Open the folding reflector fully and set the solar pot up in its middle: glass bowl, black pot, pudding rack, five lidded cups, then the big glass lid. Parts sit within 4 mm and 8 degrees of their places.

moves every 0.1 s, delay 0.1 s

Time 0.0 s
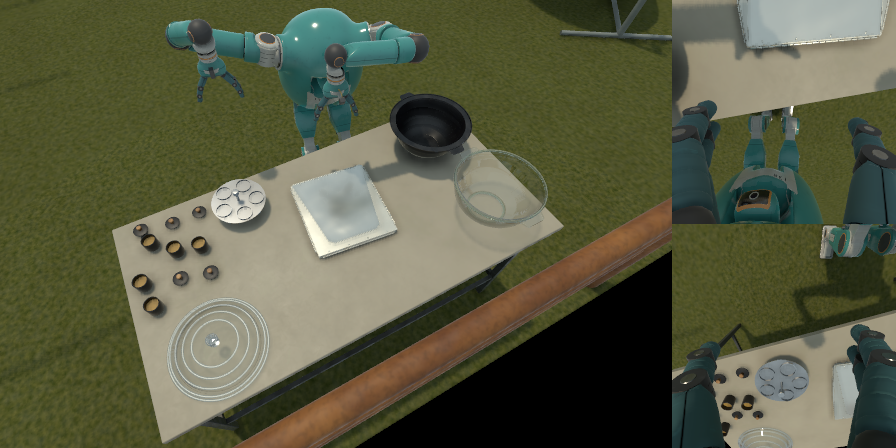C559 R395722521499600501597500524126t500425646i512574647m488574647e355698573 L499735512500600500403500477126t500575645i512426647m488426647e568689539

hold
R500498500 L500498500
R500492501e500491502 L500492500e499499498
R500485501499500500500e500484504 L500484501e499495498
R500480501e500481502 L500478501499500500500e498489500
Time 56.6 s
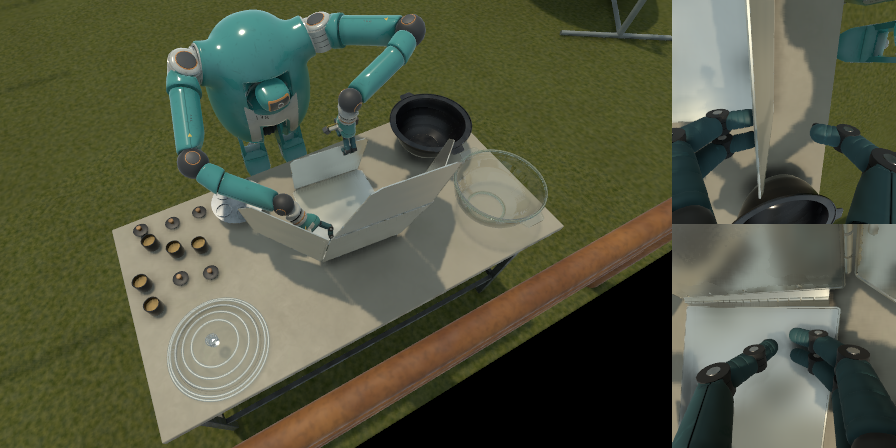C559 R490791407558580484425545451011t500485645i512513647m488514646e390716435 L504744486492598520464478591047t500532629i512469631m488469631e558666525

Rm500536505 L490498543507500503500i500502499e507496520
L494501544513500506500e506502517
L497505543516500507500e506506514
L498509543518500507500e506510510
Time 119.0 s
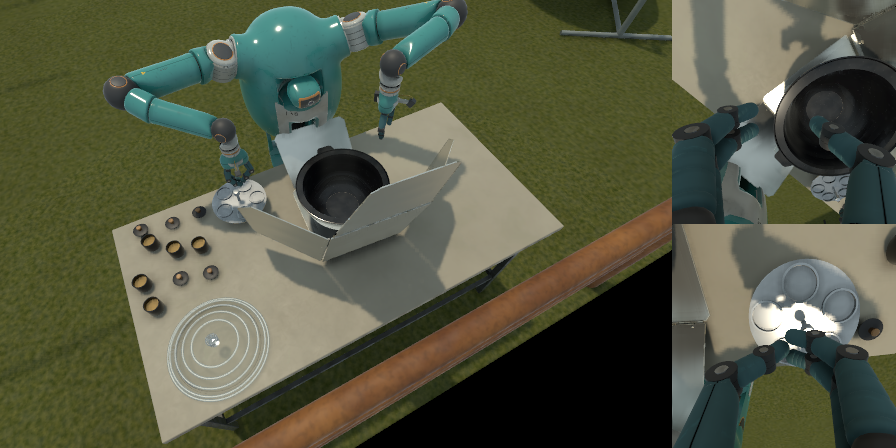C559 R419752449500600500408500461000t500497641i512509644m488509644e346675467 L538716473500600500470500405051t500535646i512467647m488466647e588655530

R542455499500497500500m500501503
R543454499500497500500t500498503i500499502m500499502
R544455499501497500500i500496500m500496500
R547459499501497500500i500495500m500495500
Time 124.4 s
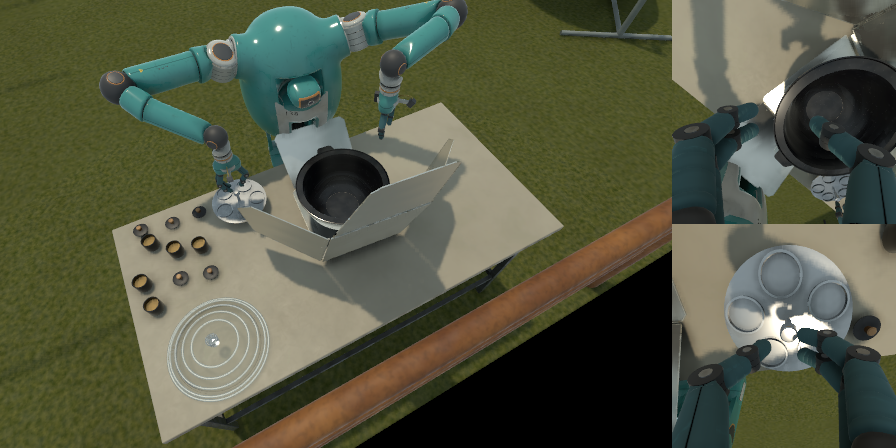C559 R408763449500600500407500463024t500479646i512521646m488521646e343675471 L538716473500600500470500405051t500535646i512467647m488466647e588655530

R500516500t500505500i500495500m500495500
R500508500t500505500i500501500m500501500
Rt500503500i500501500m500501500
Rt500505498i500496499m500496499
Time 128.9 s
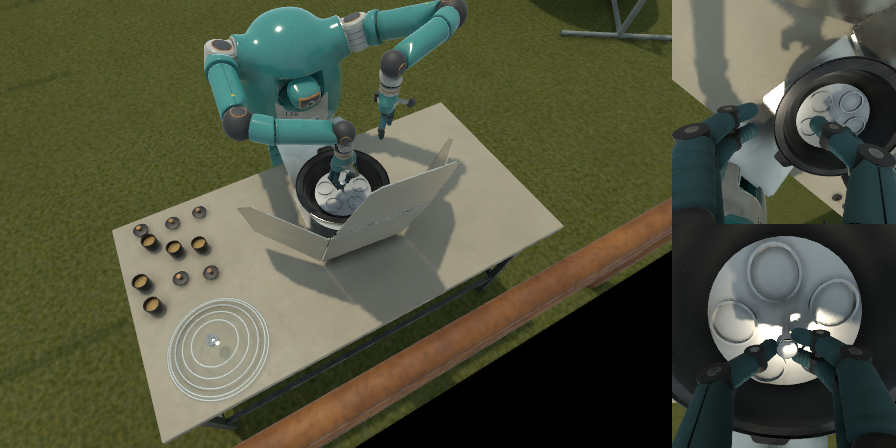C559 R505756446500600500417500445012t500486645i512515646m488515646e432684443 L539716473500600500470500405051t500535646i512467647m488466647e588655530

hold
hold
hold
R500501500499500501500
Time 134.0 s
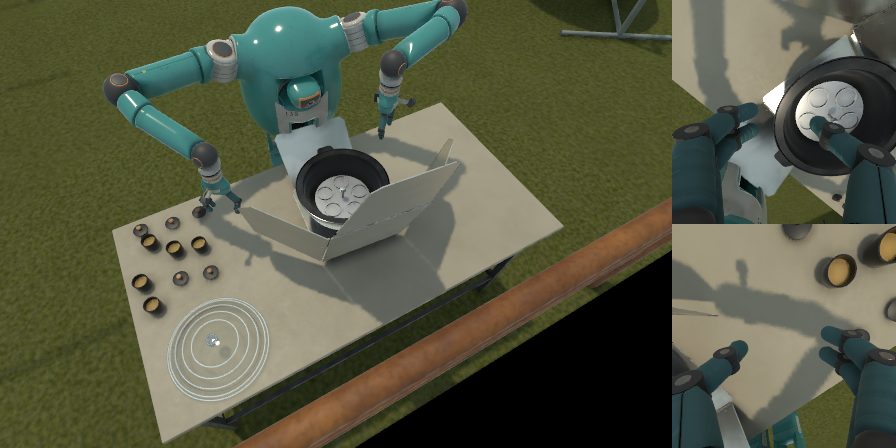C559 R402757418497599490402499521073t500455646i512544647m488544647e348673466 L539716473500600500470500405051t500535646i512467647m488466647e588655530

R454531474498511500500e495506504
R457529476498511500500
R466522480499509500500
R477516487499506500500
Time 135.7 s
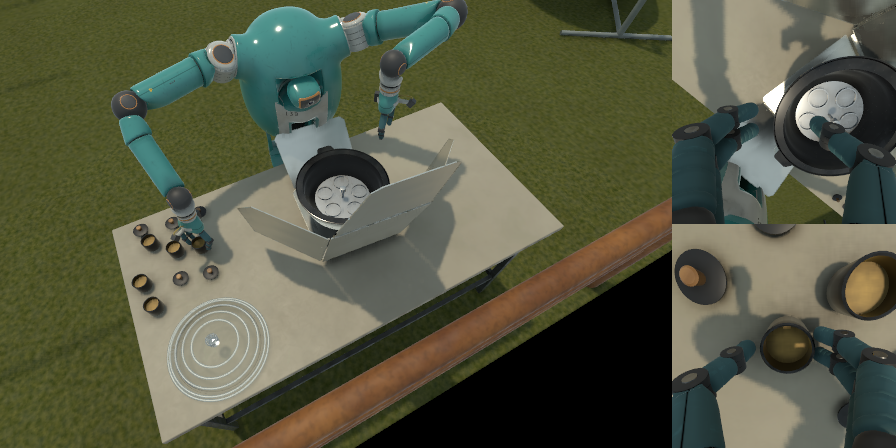C559 R376788405495599489408500540056t500463646i512536647m488536647e348686464 L538716473500600500470500405051t500535646i512467647m488466647e588655530

R500500500t500505500i500495500m500495500
Rt500505500i500495500m500495500
Rt500505500i500495500m500495500
Rt500503499i500498499m500498499
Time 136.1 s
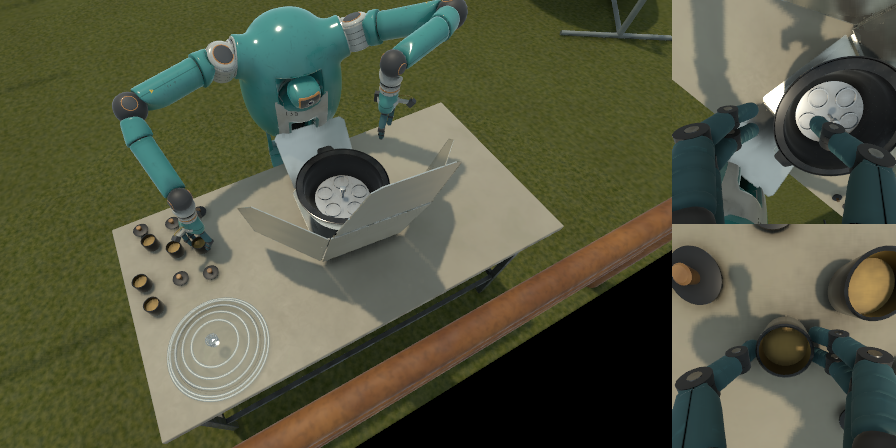C559 R376789405495599489408500540046t500468646i512531647m488531647e348687464 L538716473500600500470500405051t500535646i512467647m488466647e588655530

Rt500508498i500494499m500494499
Rt500513497i500491498m500491498
R500499500t500514497i500490498m500489498
R500492500t500514496i500489497m500489497
R500483500i500488497m500488497
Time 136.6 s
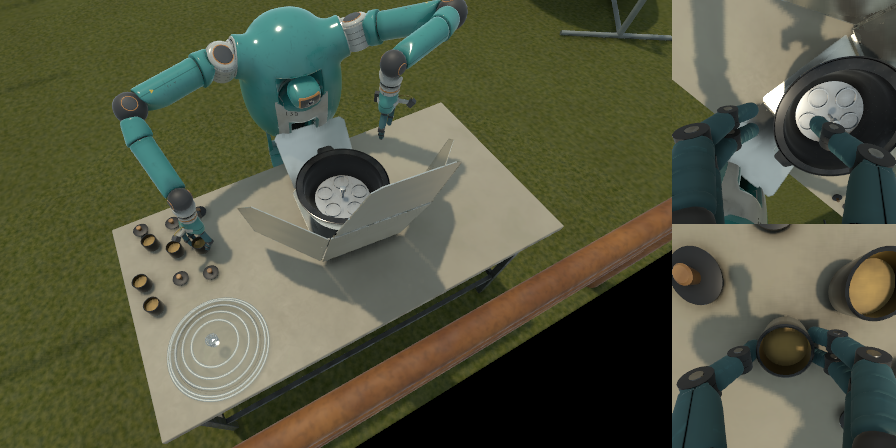C559 R376789405495599489408500540044t500470645i512531647m488530647e348687464 L538716473500600500470500405051t500535646i512467647m488466647e588655530

R502468501
R506455503500498500500i500489498e493477510
R516447507500496500500e494473511
R526448512501494500500
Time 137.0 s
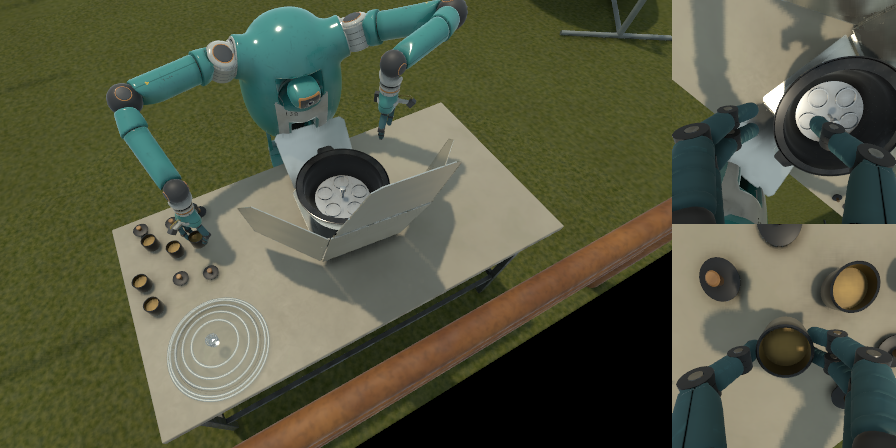C559 R377776406495599488408500539043t500470645i512530646m488530646e345680467 L538716473500600500470500405051t500535646i512467647m488466647e588655530

R538454516500491500500
R547464520500488500500
R553472521501487500500
R555476522501487500500
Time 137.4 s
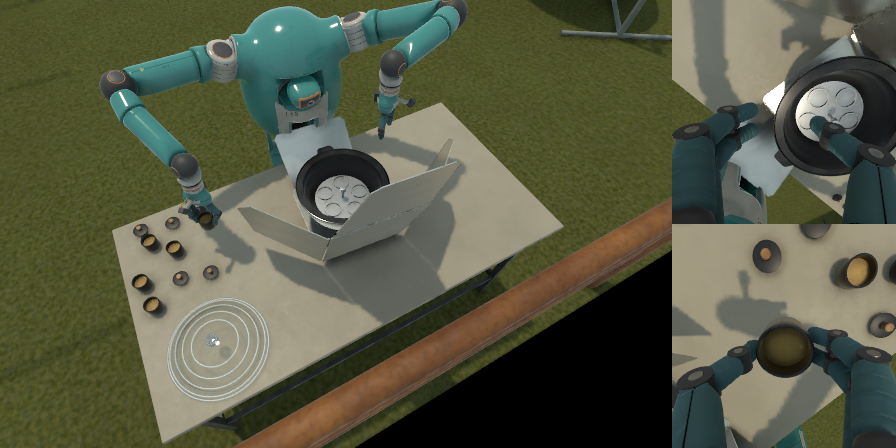C559 R393756412497599488404500527043t500470645i512530647m488530646e345672469 L538716473500600500470500405051t500535646i512467647m488466647e588655530

R556477523500487500500
R556478522500486500500e524494479
R557481520501486500500e530493476
R559484519501486500500
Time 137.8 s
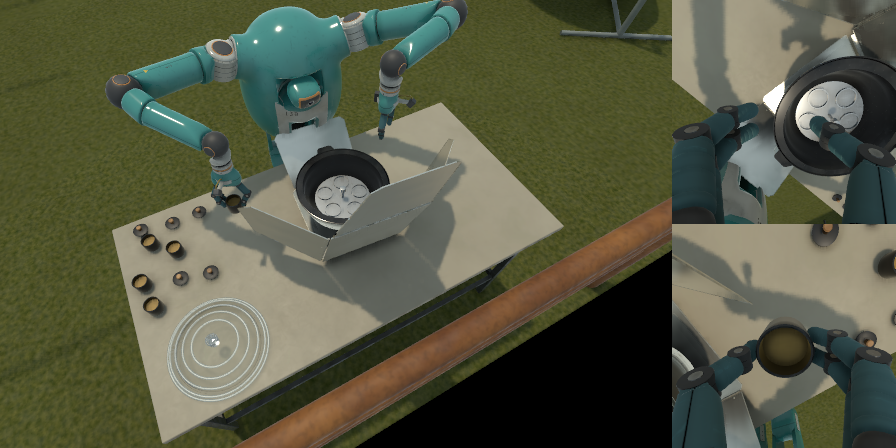C559 R421745422499599487400500504043t500470645i512530647m488530646e357670458 L538716473500600500470500405051t500535646i512467647m488466647e588655530

R561487517500486500500
R562491515500486500500
R563495512500486499500
R563499510500485499500e554503480
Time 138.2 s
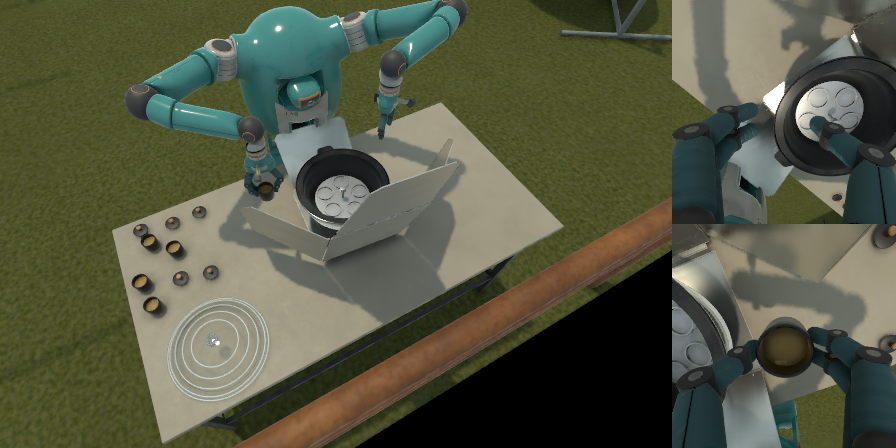C559 R448740429502599488402499483043t500470645i512530647m488530646e377671446 L538716473500600500470500405051t500535646i512467647m488466647e588655530

R564503508500485500500e558503483
R563506506500486500500e559507488
R563509504500486499500e558511492
R563510502500486499500e558511498
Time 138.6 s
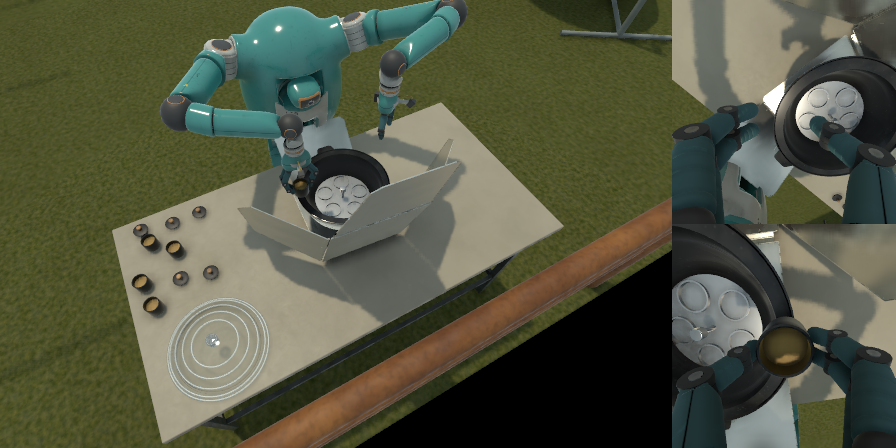C559 R473741432504599489407499464043t500470645i512530647m488530646e397673441 L539716473500600500470500405051t500535646i512467647m488466647e588655530

R563514502500486500500
R562512502499486499500
R555519502499487499500
R546526501499490499500
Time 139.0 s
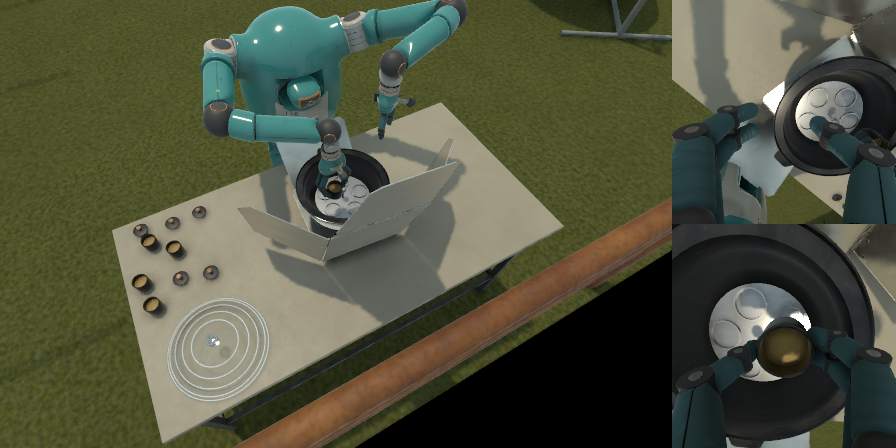C559 R501746433506599490417500445043t500470645i512530647m488530646e423678442 L539716473500600500470500405051t500535646i512467647m488466647e588655530

R531534500500493499500
R516536499
R505530498499499499500
R501520499
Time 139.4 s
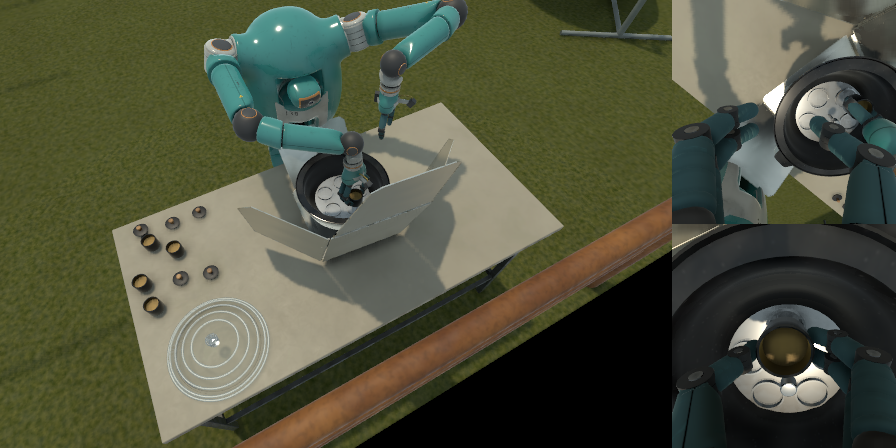C559 R516760433507599491424500436043t500470645i512530647m488530646e438688446 L539716473500600500470500405051t500535646i512467647m488466647e588655530

R500510500
hold
hold
R499500499
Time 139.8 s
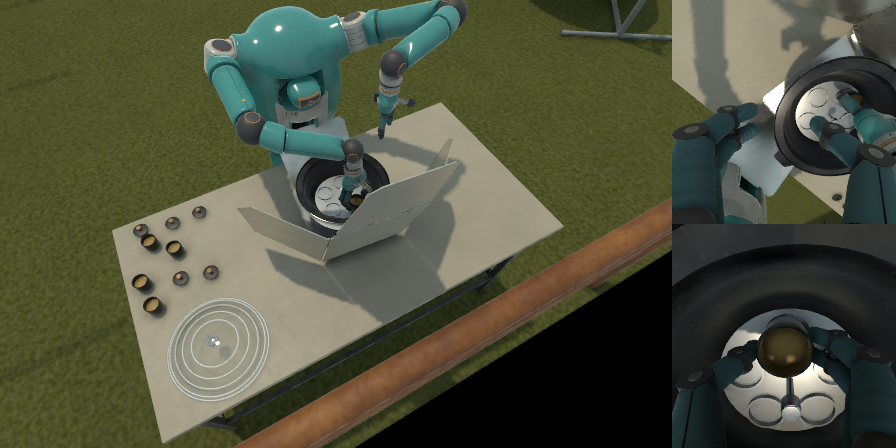C559 R516766433508599490424500435043t500470645i512530647m488530646e439691447 L538716473500600500470500405051t500535646i512467647m488466647e588655530

hold
hold
R499501500
R498502500501500501500
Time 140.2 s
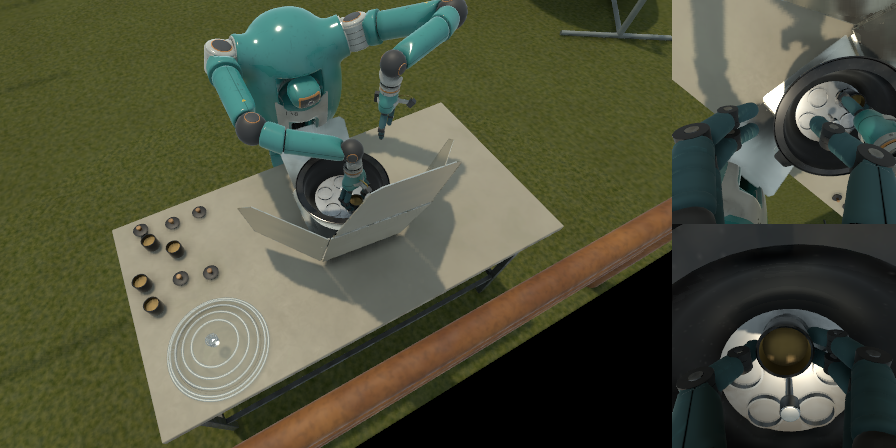C559 R516766433508599490424500435043t500470645i512530647m488530646e439691446 L539716473500600500470500405051t500535646i512467647m488466647e588655530

R498504500
R499506500
R500506500
R500505500
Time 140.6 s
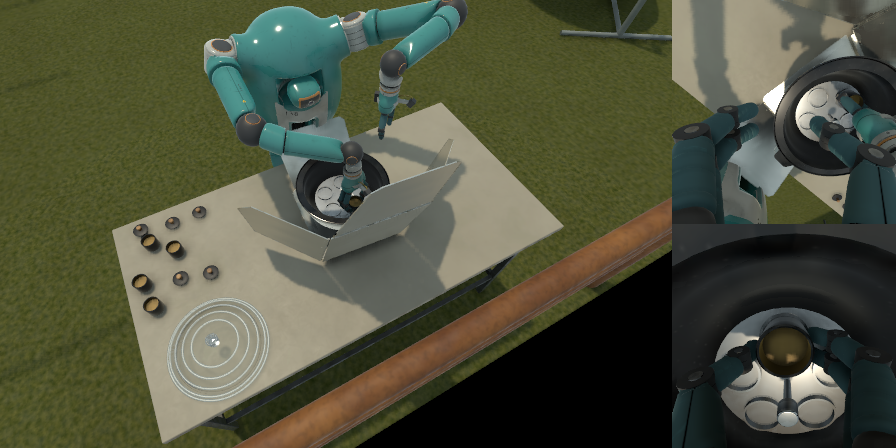C559 R515768433507599491424500435043t500470645i512530647m488530646e438692447 L539716473500600500470500405051t500535646i512467647m488466647e588655530

R500503500
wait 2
Rt500507499i500494499m500494499 L501500500
R500499500t500500501i500499500m500499500 L502500501
R500492500t500498500i500502500m500502500 L503500501
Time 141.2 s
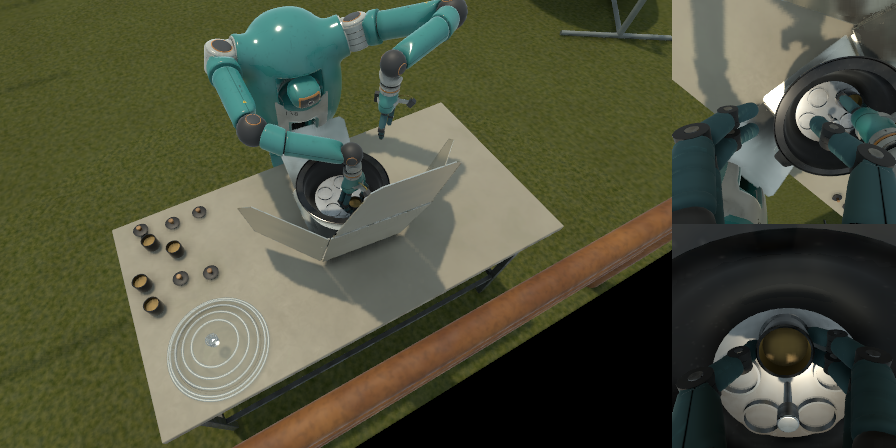C559 R515769433507599491424500435044t500469645i512531647m488530646e439693447 L539716473500600500470500405051t500535646i512467647m488466647e588655530

R498481500t500498500i500503500m500503500
R491465499500501500500t500497499i500504500m500504500 L503499501
R479455499500502500500t500492500i500508500m500508500 L505499502
R461461498501503500500t500488500i500511500m500512500 L506499502
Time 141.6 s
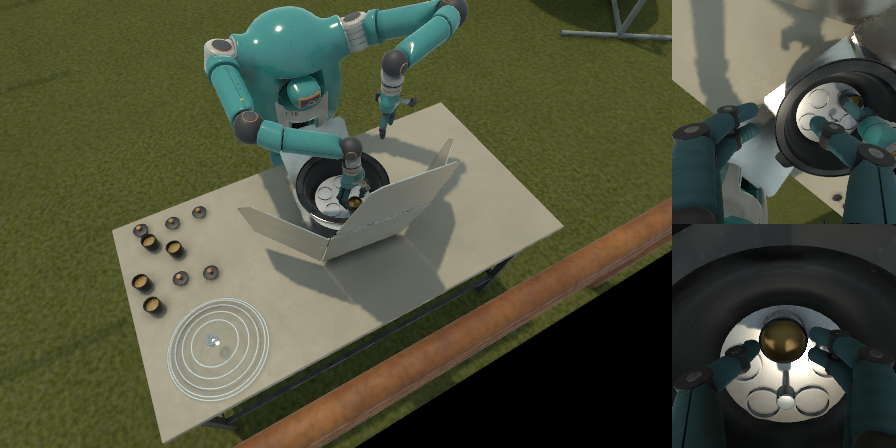C559 R514760433507599491423500436049t500467646i512533647m488533647e436688445 L540716474500600500470500405051t500535646i512467647m488466647e588655531

R444474497502505501500 L507499503
R436484496502506501500i500506500 L508499503
R434488496502506501500 L510499503
R433490496502506501500e437487501 L511499503
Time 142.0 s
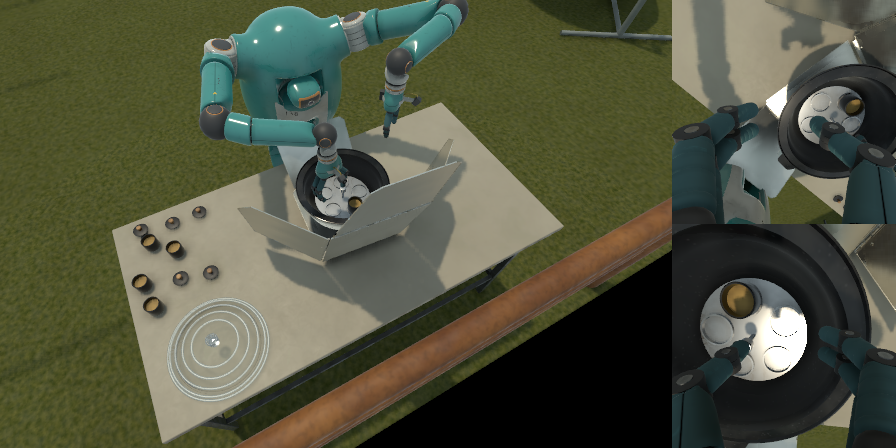C559 R492747432507599492419500441071t500456646i512543647m488544647e414679440 L543715475500600500470500405051t500535646i512467647m488466647e590656534

R433491496502506501500e438487506 L512499504
R433494495502506501500e439490512 L513498505
R433497493502507502500 L514498505
R434498490501507502500 L514497504
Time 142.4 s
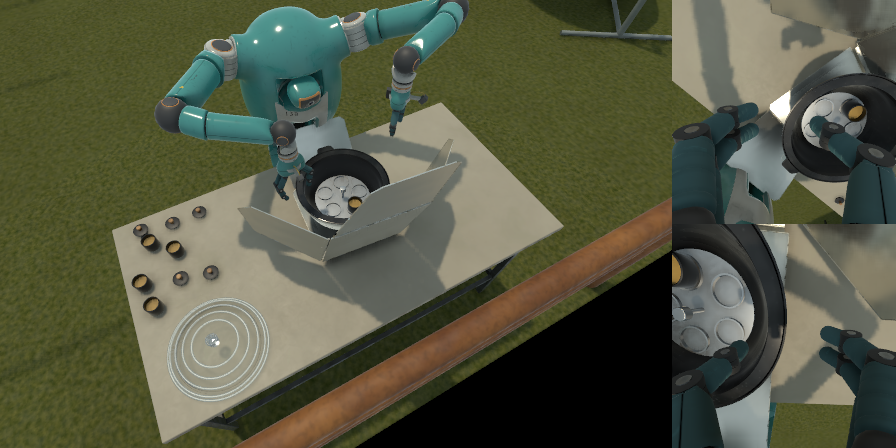C559 R462743430505600494414501449072t500455646i512544647m488544647e386674443 L548715476500600500470500405051t500535646i512467647m488466647e591657538

R434504489502506501500 L514500504
R436506487502506501500 L513499504
R436509485501506501500 L512498505
R437513483501506501500 L511499504
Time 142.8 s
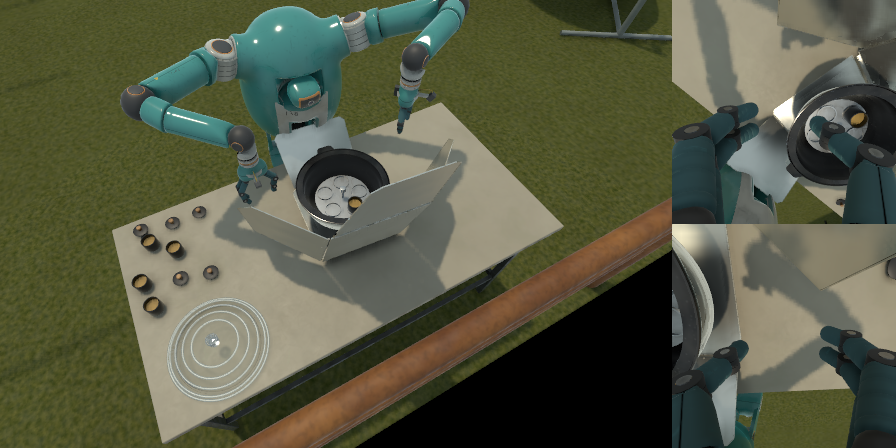C559 R433744426504600495409501458072t500455646i512544647m488544647e362673454 L554714478500600499470499405051t500535646i512467647m488466647e592657543

R438516482501506501500e471496526 L510499503
R440520480501506501500 L509499503
R441522479501506501500 L508499502
R442525478501506501500 L507499502
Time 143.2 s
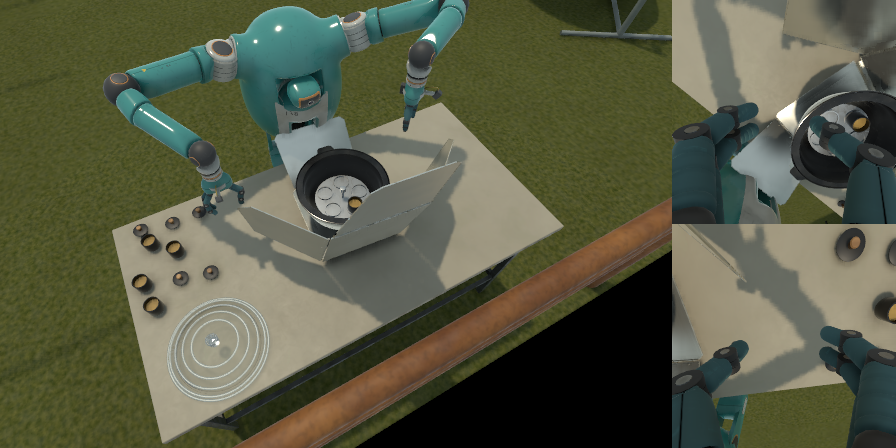C559 R405751419502600497406501466072t500455646i512544647m488544647e348672466 L559714480500600499470499405051t500535646i512467647m488466647e593658547

R443526477501506501500 L505499502
R442527477500506501500 L504500501
R443526477500506501500 L503500501
R446525478501505501500 L502500501
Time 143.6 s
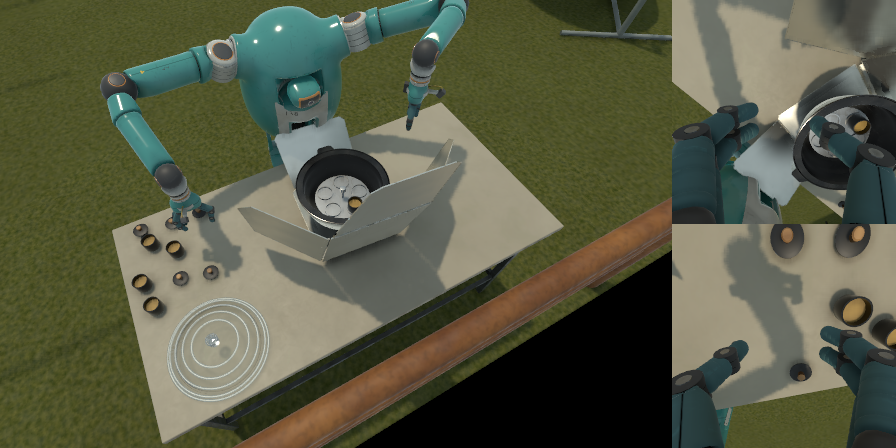C559 R379762409501600499403501475072t500455646i512544647m488544647e343675470 L561713480500600499470499405051t500535646i512467647m488466647e594658548

R452523481501505501500 L502500501
R464517486
R477510491499502501500e503504496
R490504495
